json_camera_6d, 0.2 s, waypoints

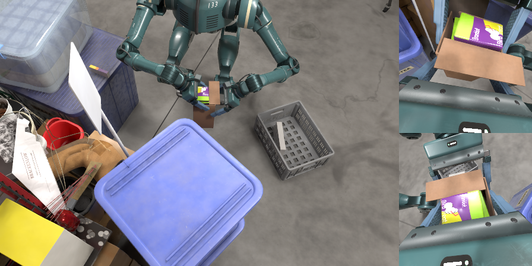R 28 -150 1338, 69 36 62, 0 86 -51, 98. L 62 -131 1371, -76 33 55, -1 -86 51, 110. Camera 1703, 1 -50 -87
{"right": {"position": [0.028, -0.150, 1.338], "rotation": [0.724, -0.351, -0.595, 0.002, 0.863, -0.506], "gripper": 0.098}, "left": {"position": [0.062, -0.131, 1.371], "rotation": [-0.645, -0.382, -0.662, -0.009, -0.862, 0.506], "gripper": 0.110}}

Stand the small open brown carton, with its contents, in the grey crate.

{"right": {"position": [0.027, -0.151, 1.337], "rotation": [0.723, -0.351, -0.595, 0.002, 0.862, -0.506], "gripper": 0.095}, "left": {"position": [0.052, -0.128, 1.378], "rotation": [-0.646, -0.381, -0.662, -0.010, -0.862, 0.507], "gripper": 0.109}}
